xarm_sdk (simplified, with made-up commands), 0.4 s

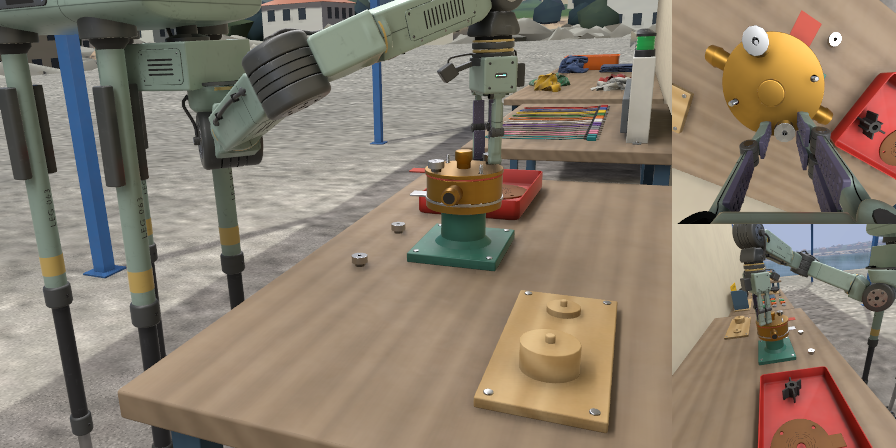R 698 47 162, 0 0 -100, -48 88 0, 32. Base. Camera 900 -967 350, -41 86 -29, 91 42 -5
arm.set_servo_cartesian([697.5, 47.4, 162.4, -180.0, -0.1, -151.3])
arm.set_gripper_position(229)
base.move(0.0, 0.0, 0.0)

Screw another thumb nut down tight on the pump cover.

arm.set_servo_cartesian([697.9, 47.2, 162.2, -180.0, -0.1, -178.9])
arm.set_gripper_position(83)
base.move(0.1, 0.0, 0.0)
